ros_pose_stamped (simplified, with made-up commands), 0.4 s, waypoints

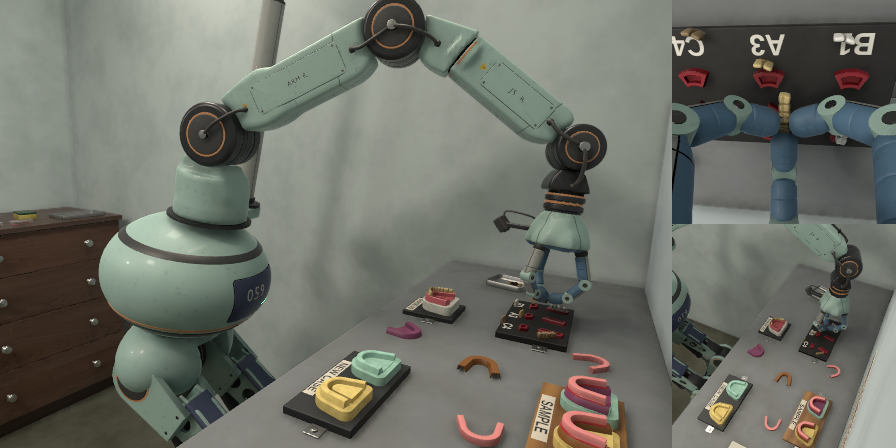R 564 19 769, -9 -9 -99, 68 72 -13, 7, tips 0 -12 133, 10 7 133, -9 5 133. Base. Camera 464 -772 1008, -32 93 -16, 95 33 2
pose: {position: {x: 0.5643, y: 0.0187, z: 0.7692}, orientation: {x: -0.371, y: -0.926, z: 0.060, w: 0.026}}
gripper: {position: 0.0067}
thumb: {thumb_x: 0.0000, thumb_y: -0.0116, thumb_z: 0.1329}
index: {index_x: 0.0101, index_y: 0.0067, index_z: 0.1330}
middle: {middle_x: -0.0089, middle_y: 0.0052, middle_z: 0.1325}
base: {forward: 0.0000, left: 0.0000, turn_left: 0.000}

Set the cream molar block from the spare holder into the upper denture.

pose: {position: {x: 0.4539, y: -0.0065, z: 0.7894}, orientation: {x: -0.417, y: -0.907, z: 0.038, w: 0.048}}
gripper: {position: 0.0000}
thumb: {thumb_x: 0.0000, thumb_y: -0.0083, thumb_z: 0.1306}
index: {index_x: 0.0069, index_y: 0.0018, index_z: 0.1292}
middle: {middle_x: -0.0077, middle_y: 0.0043, middle_z: 0.1321}
